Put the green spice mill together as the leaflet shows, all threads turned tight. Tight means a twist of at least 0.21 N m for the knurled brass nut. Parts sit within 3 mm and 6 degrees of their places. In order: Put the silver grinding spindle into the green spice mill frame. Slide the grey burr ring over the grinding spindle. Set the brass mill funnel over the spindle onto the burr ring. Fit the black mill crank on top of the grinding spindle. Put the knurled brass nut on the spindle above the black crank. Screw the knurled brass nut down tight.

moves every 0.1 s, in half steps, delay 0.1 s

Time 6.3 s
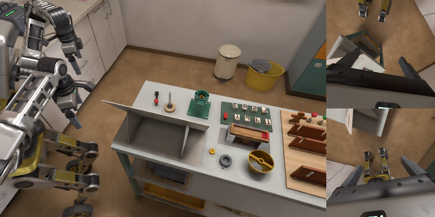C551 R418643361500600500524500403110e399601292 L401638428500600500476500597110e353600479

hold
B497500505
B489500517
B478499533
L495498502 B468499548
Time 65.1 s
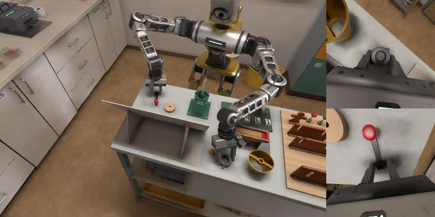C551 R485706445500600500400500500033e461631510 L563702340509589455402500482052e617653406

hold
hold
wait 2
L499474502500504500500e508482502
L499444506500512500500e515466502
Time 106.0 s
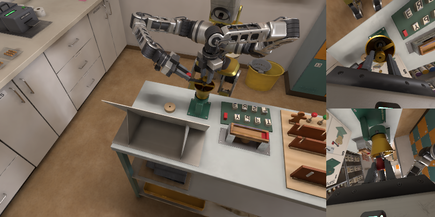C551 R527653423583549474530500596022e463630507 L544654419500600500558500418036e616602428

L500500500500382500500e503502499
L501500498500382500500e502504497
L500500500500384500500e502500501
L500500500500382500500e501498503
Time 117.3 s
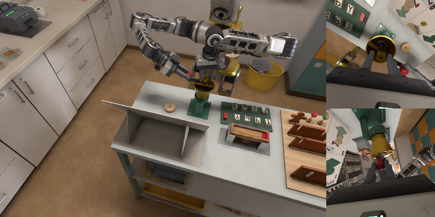C551 R527653423583549474529500596022e463630507 L544655419500600500402500479036e615613419

L500500500500382500500
L500498500500382500500e502472522
L500500500500382500500
L500500500500384500500e501474523
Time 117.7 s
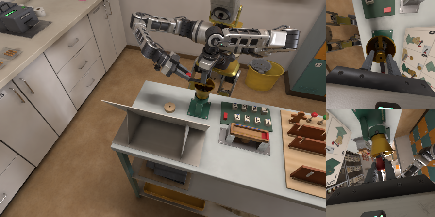C551 R527653423583549474529500596022e463630507 L544655419500600500455500411036e616608422

L500500500500384500500
L500500500500382500500e497472526
L500500500500382500500
L502500501500384500500e498486515
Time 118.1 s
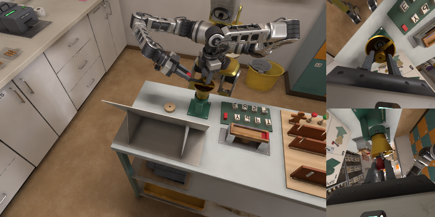C551 R527653423583549474529500596022e463630507 L544655419500600500541500409036e616602428

L500500500500384500500e498498503
L500500500500382500500e499502497
L500500500500382500500e498500499
L501500498500382500500e500500500
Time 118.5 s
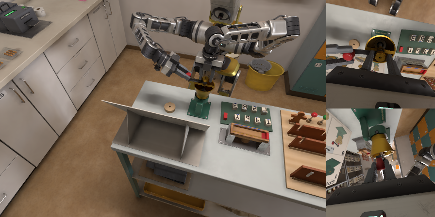C551 R527653423583549474529500596022e463630507 L544655419500600500597500475036e616600429

L500500500500382500500e499502497
L500500500500384500500e500500500
L500500500500384500500e498496503
L500498500500382500500
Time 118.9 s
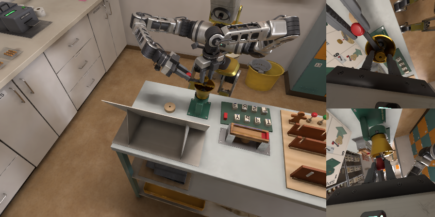C551 R527653423583549474529500596022e463630507 L544655419500600500581500559036e616600429

L502500501500382500500
L500500500498390499480
L500500500500432500500e492484523
L500500500500476500500
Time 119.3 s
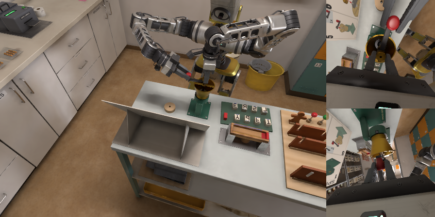C551 R527653423583549474530500596022e463630507 L544655419500600500512500599027e615597433

hold
hold
hold
L500500500500550500500
L500500500500600500500
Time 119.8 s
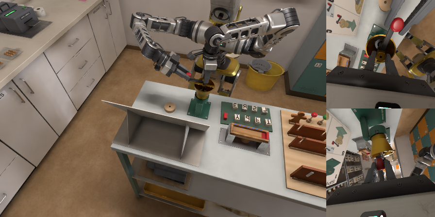C551 R527653423583549474530500596022e463630507 L544655419500600500507500600027e614596435

L500500500502616501500e507526467
L500500500502616501500
L499500502503616499500e501526473
L501500503503616499500
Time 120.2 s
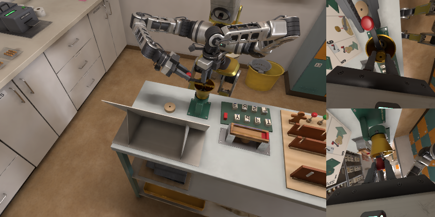C551 R527653423583549475529500596022e463630507 L544655418500600499577501563027e616602428

L501500503501618498500
L502500501501618498500e498524478
L503500502501618498500
L503500502501618498500
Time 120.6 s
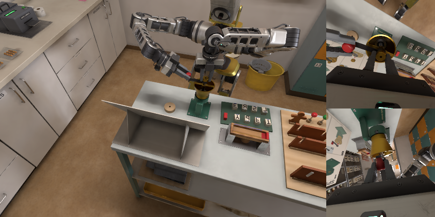C551 R527653423583549475529500596022e463630507 L544655418499600499598501480027e616607423

L503500502502616497500e494524483
L504500500502616497500
L504500500499618497500e493522487
L503500499499618497500
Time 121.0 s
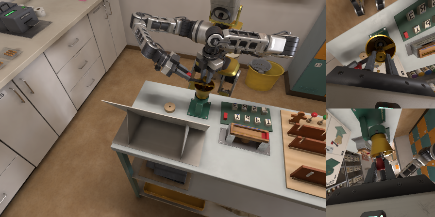C551 R527653423583549475529500596022e463630506 L544655419499600500546501411027e615613418

L503500499499616497500e492520489
L503500499501616498500
L504500500501616498500
L504500500499618497500e497512494
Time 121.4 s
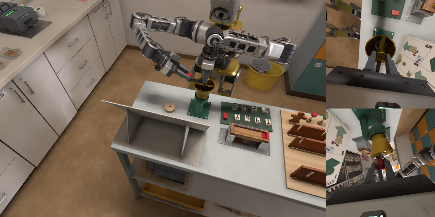C551 R527653423583549474530500595022e463630506 L544655419499600500460500408027e614618416

L503500499498618499500e499496502
L503500499499616497500
L503500499501616498500e499498502
L503500499501618498500e501496503
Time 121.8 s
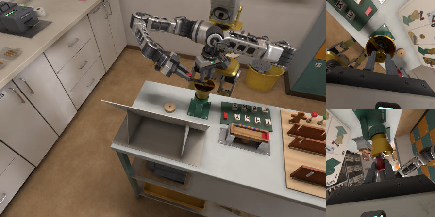C551 R527653422583549474530500595022e463630507 L544655419499600500404499473027e613621414

L503500499498618499500e501496503
L503500499499616497500e497500501
L503500499499616497500
L501500498501610498510e492514493
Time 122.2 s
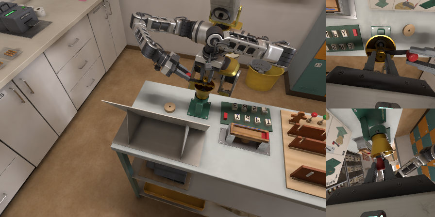C551 R527653423583549474530500595022e463630507 L544655419499600500418499557027e614620415

L501500498501568498500
L500500500498524499500
hold
L499500502500492500500
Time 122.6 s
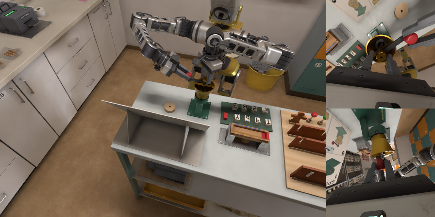C551 R527653423583549474529500596022e463630507 L544655418500600500458500591037e613622414

L500500500500450500500
L500500500500406500500e505482507
L500500500500386500500
L502500501500382500500e508478511
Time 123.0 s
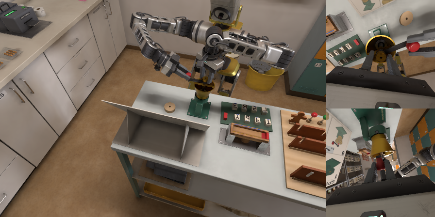C551 R527653423583549474529500596022e463630507 L544655419500600500429500570037e613621414

L500500500500382500500
L500498500500382500500e506476515
L500500500500382500500
L500500500500382500500e506476515
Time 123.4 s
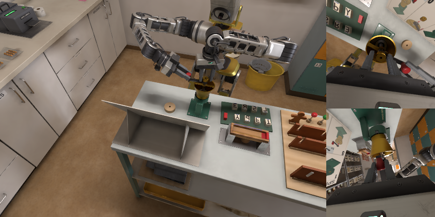C551 R527653423583549474530500596022e463630507 L544655419500600500401500488037e615616417

L500500500500384500500
L500498500500384500500e504474518
L500500500500382500500
L500498500500382500500e502472522
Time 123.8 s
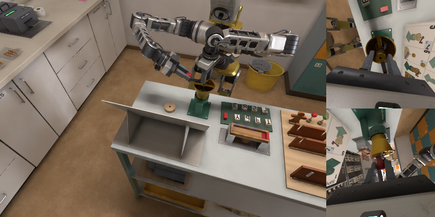C551 R527653423583549474530500596022e463630507 L544655419500600500447500416037e616611420

L500500500500384500500
L500500500500384500500e499474522
L502500501501382498500
L500498500500382500500e498472529
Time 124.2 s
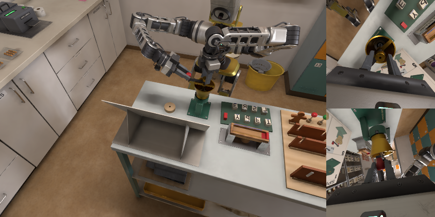C551 R527653423583549474530500596022e463630507 L544655419500600500532500405037e616605425

L500500500500382500500
L500500500500382500500e498488512
L500500500498384499500e500500500
L500500500498384499500e499502497
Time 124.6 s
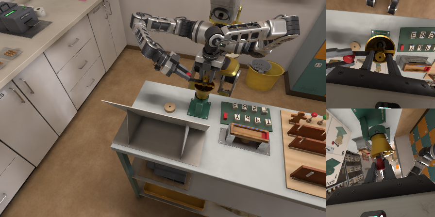C551 R527653423583549474530500596022e463630507 L544655419500600500594500466037e616600430

L500500500500382500500
L500500500500382500500e502498501
L500498500500382500500e502506492
L500500500500384500500
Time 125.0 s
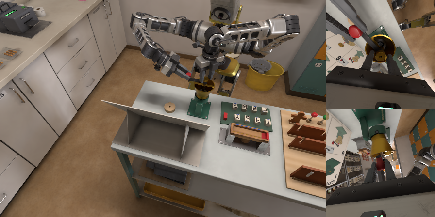C551 R527653423583549474530500596022e463630507 L544655419500600500586500552037e615600430

L500500500498384499500
L501500503498390499463
L500500500499430502500
L501500498
